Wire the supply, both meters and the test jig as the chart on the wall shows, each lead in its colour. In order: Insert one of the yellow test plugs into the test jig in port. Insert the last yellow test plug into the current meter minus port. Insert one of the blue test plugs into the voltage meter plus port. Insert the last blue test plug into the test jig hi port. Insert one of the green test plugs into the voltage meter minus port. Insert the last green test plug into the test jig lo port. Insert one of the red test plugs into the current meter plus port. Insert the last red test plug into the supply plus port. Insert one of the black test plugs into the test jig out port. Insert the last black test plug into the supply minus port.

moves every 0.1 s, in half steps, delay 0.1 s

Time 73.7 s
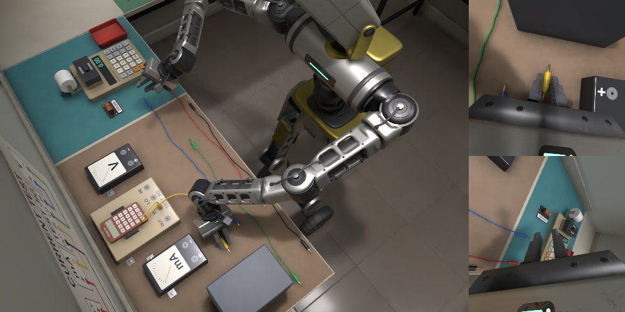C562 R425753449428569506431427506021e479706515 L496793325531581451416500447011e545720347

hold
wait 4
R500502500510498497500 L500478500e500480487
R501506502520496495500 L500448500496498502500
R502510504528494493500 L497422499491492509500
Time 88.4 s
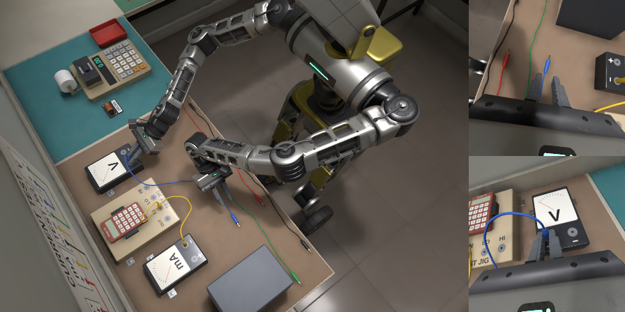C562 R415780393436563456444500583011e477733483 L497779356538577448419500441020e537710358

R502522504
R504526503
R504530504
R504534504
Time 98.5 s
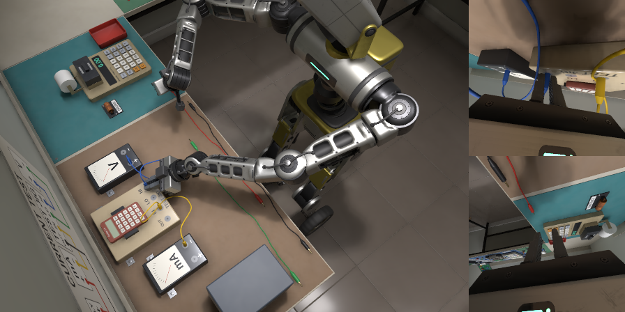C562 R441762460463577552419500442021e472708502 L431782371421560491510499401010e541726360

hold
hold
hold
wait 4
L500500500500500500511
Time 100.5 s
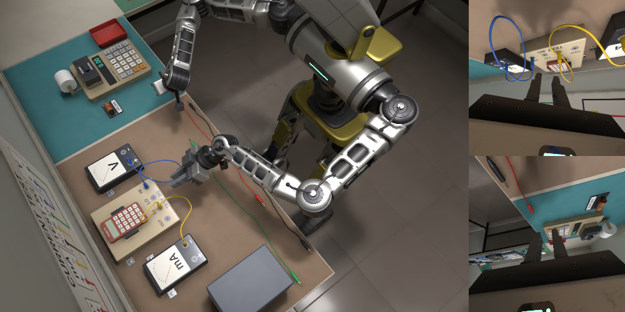C562 R441762460463577552419500442021e472709501 L458761365427563475511475404021e553715334

R542494432504500503500e473474426 L584484441470496479500
R549492422504500503500e471458409 L584482441471496477500
R551492419504500503500e477460404 L586484440473498473500
R551494417e487470397 L588484439475498472500
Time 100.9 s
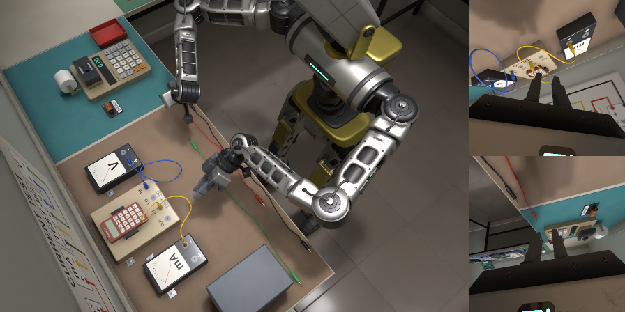C562 R449760446461575554419500442021e467704487 L476757353437566458508452413021e561708325

R552496414e495468395 L589486441477498471500
R554498415500500500500e503464394 L591486440478498469500
R554500415 L590486438480498468500
R553506414498500496500 L590486438481498467500
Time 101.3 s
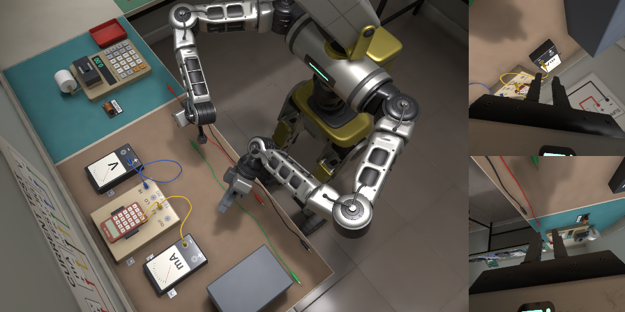C562 R461759427460574555419500442021e466696464 L496753340452569446497437422021e570700318

R551522417496500496500e532452397 L589488441483498466500e551468477
R544540427494500496500e537452399 L584488445486498467500e554468478
R530556447e526510436 L573490453491498473500e545478487
R519578471496500497500e517544463 L551492468495500480500
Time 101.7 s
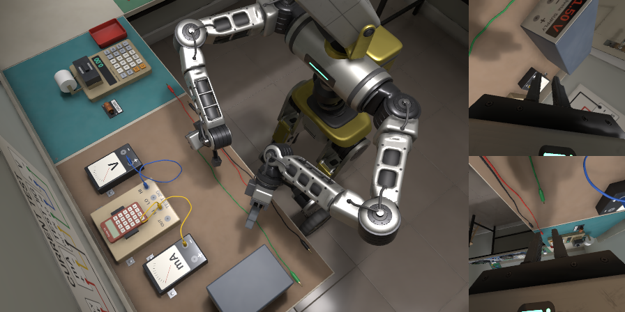C562 R472764409462575553419500442021e472691442 L515750327469571437482430431021e582694313

R504572489 L525494483496500488500
R500554500
R498528501
hold
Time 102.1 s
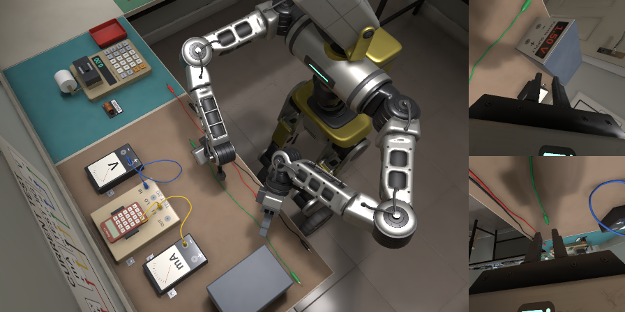C562 R474778406463576553418500442021e475700436 L522749322476572435475431432021e588693311

hold
hold
R487516520
R474534537
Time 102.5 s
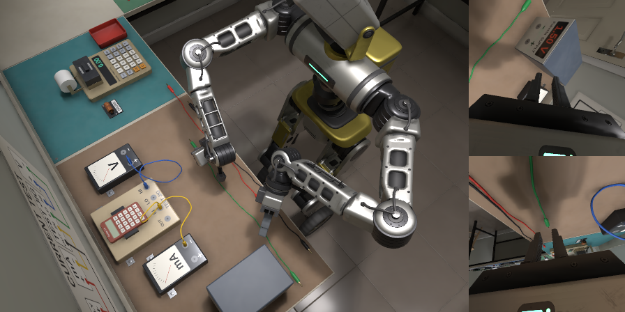C562 R474780406462577552419500442021e475701436 L522749323476572435475431432021e587693311

R469546546499498498500
R470550544
R479546530
R489534514
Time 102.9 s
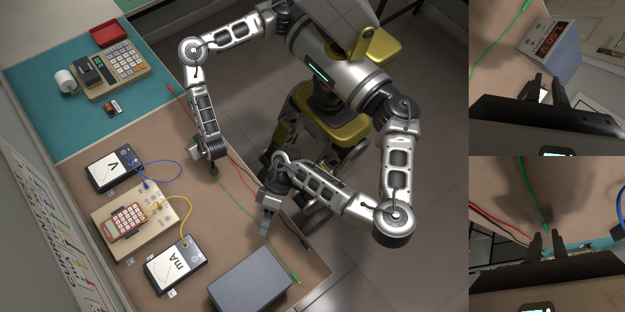C562 R467790416463577552419500441021e472705443 L522749323476572435475431432021e587693311

R496518506
hold
hold
R498502501500500500479
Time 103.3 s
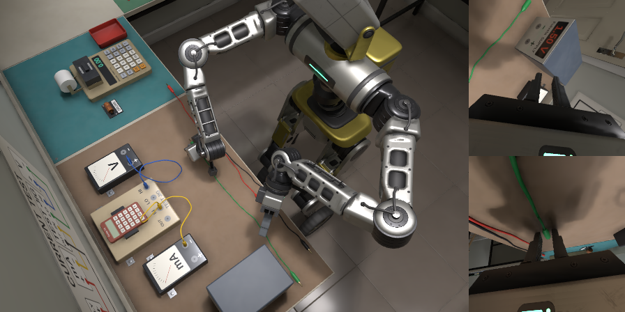C562 R467793417463577552419500441021e472707444 L522749323476572435475431432021e587693311

hold
hold
L500500500
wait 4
R498476501501502502500 L493500504499502489500
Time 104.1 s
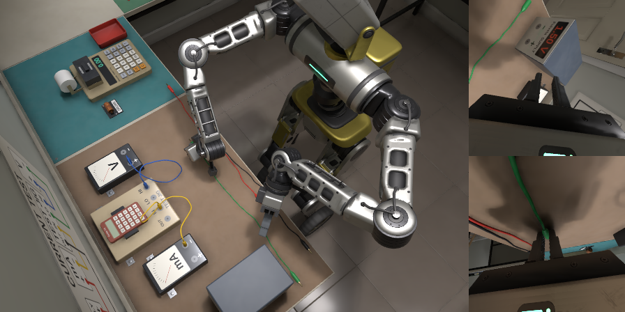C562 R467793417462577551419500441011e472707444 L522749323476572435475431432021e587693311

R496448502498502505500e491462509 L485502505498504479500
R491424500492506511500e487444520 L479500508497506470500
R485412501488510517500e487442524 L478500511497506466500
R478416500485514523500e491444527 L477502511499508462500
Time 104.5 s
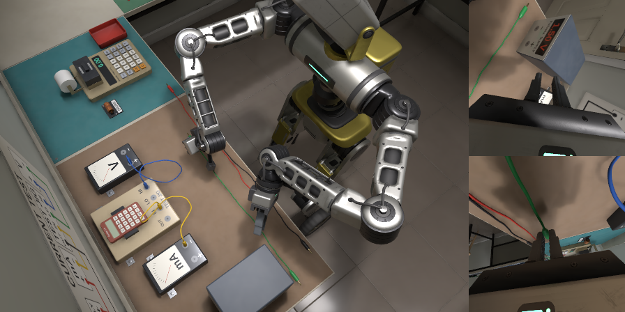C562 R465780417459577550417493444011e470700446 L519749324487574434461435435021e581691313

R476428501481516525500e493454526 L475504512502508463500
R476442501478516524500e494462529 L472500511505508464500e446476531
R474458502476514523500 L473500513507510465500e448474535
R474472502475514521500 L473500513510510466500e452482535
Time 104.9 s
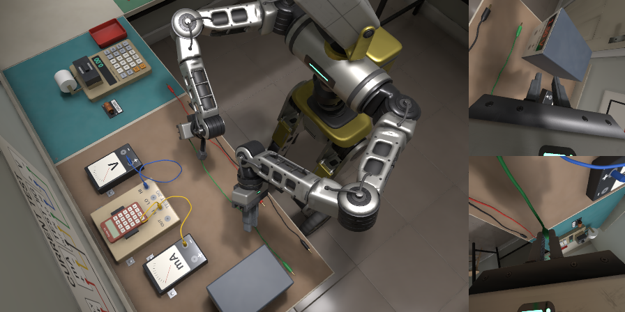C562 R460766417451576543415469457011e469689452 L513749326505577436441451436021e568688319

R473478500474514520500 L473500513512510465500e455482536
R473484500471516519500 L473502513515512466500e457492535
R476488501470516517500 L471500514516512470500e460502533
R476492501471514514500 L472502516517512471500e466510530
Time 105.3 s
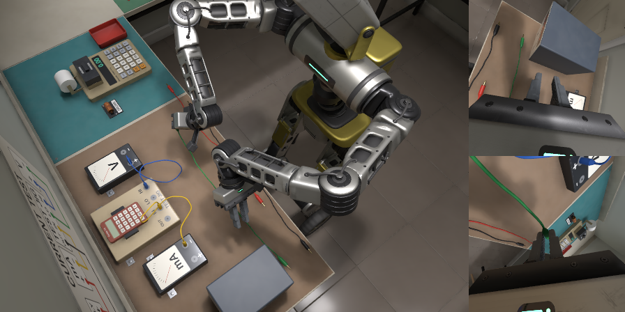C562 R454761417444576533417449476011e467686459 L507750329520580443426475438021e558685327

R473494500470514512500 L472500516518512473500e465510533
R475494499468516511500 L477500511516510479500
R476496501468516511500 L484502508514508484500e478504522
R475496499468514511500 L491502504e487500513
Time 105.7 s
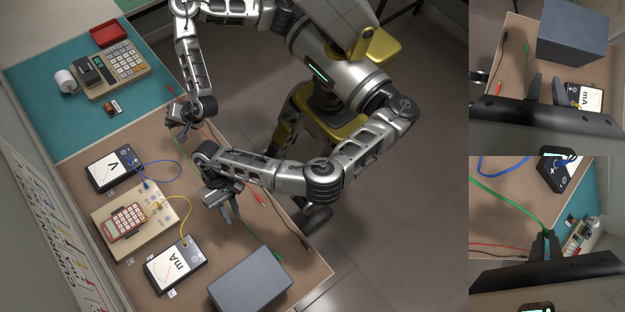C562 R448760417440577521421439499011e466686467 L502750332531582452418497443021e551687334

R475496499468514511500 Le496498504
R476496501469516509500 L500500500500500500500
R476494501469516509500
R476494501468514507500
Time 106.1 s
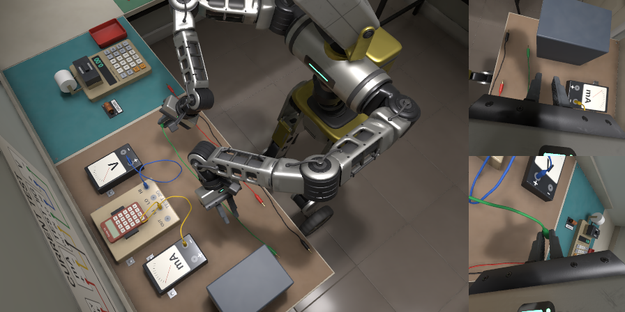C562 R443759417436576510427436523011e466687475 L501750333533582453418500443021e549687335

R476496501466514508500
R476496501466514508500
R475494499467512505500
R475494499466512503500
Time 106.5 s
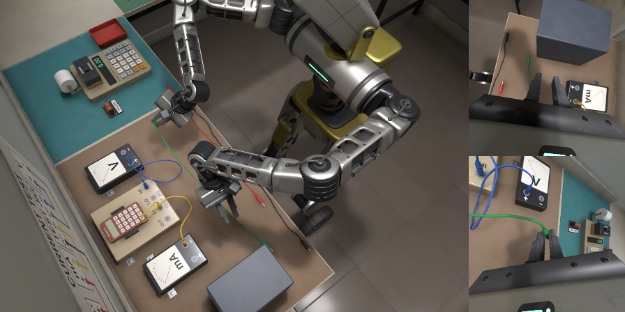C562 R438758417432573497434441547011e466690484 L501750333532582453418500443021e549687335

R475496499464512504500
R474498497466510503500
R473498495465510502500
R470502493464510500500
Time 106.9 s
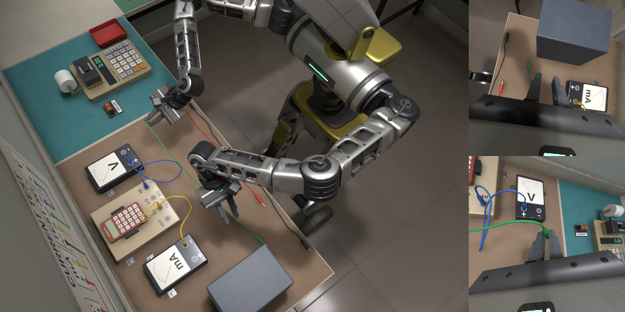C562 R432757416430570484440455566011e468693492 L501750333532582453418500443021e549687335

R466508490465510497500e505512520
R459514485466510494500e501508511
R452522479465508493500
R441536467469508491500
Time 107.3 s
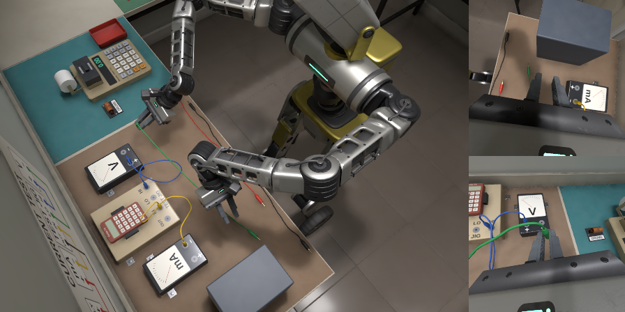C562 R423759414430566472445477580011e469696496 L501750333532582453418500443021e549686335

R433548459473506491500
R441552462479504493500
R455550471484504495500
R473540482491502495500
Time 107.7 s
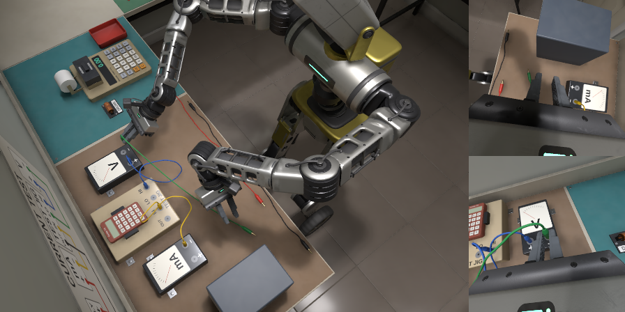C562 R410770406433564463448496586011e467703490 L501750333532582453418500443021e549687335

R488530490495500498500
R496518497
hold
hold
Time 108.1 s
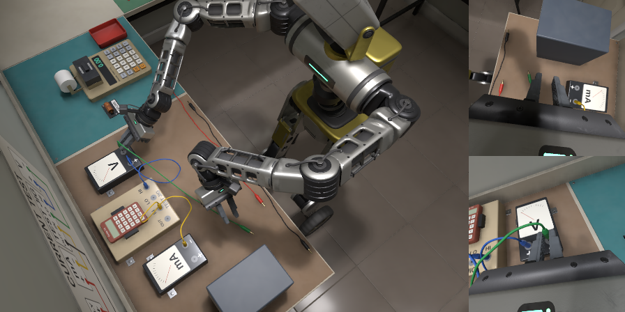C562 R407775404434564460449500586011e467708486 L501750333532582453418500443021e549687335

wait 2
R501504497
R501508497
R500510500
R500510500e498502492
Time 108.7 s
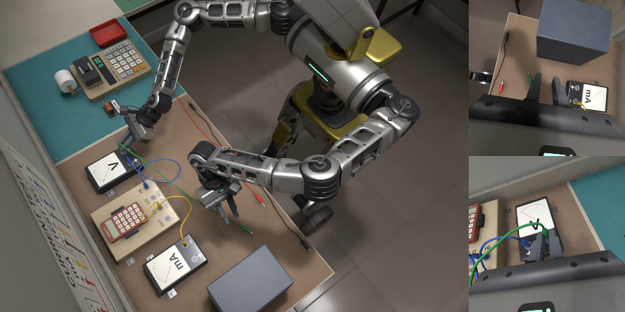C562 R408776404434564461449500586011e467708485 L501750333532582453418500443021e549687335

R500512500e499502494
R500512500e500504496
R500512500
R501514502500500500500
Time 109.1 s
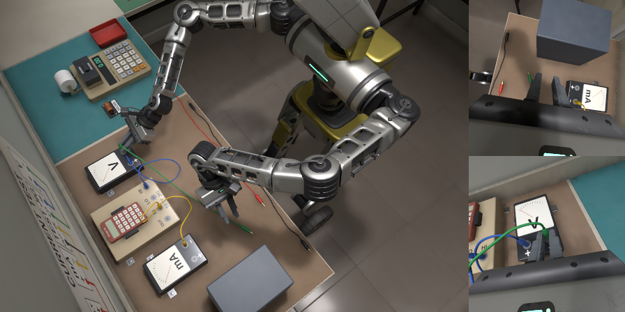C562 R408778404434563460449500586011e467709484 L501750333532582453418500443021e549687335

R503518501
R503522501
R503520501
R504520503
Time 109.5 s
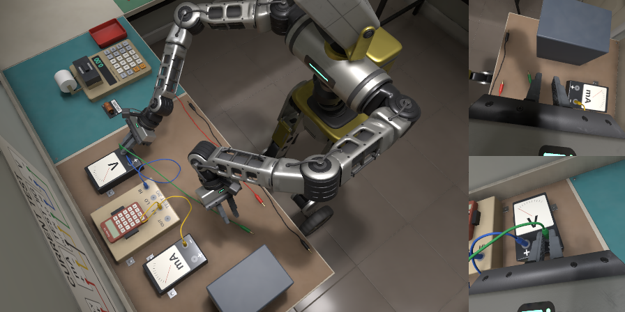C562 R408780404433563460449500586011e467710484 L501750333532582453418500443021e549687335

R504526503
R504530503
R506534504
R506538504
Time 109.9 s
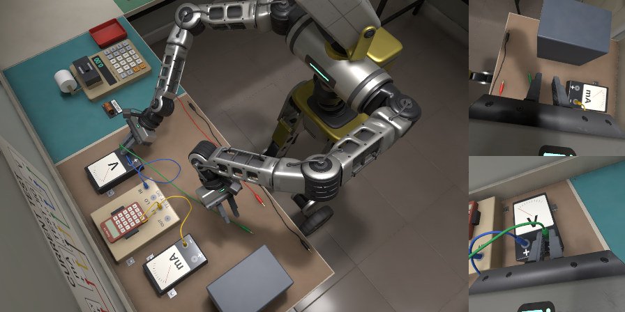C562 R408780404432561460449500586011e468711484 L501750333532582453418500443021e549686335

R506542504
R507542505
R510544506
R510546506
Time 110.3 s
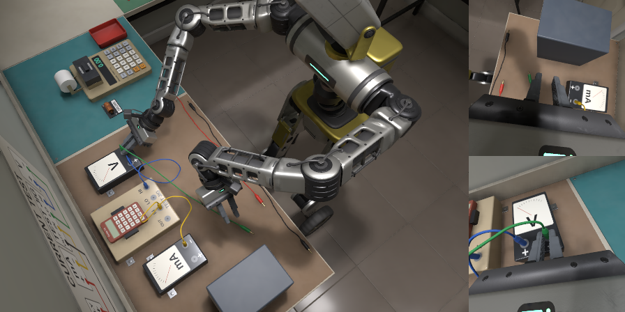C562 R408781404431560459449500586011e468713484 L501750333532582453418500443021e549687335

R497504499501500497500
R497502499501500497500
hold
hold
